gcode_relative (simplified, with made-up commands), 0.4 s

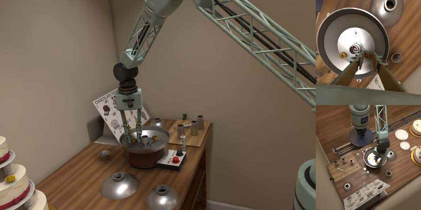R 829 -241 123, 1 -1 -100, 92 39 0, 32. Camera 287 708 665, 36 -87 -33, -93 -36 -7

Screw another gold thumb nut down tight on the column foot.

G91 G1 X-0.5 Y-3.5 Z0.0 A0.0 B-0.1 C35.6 S31.7
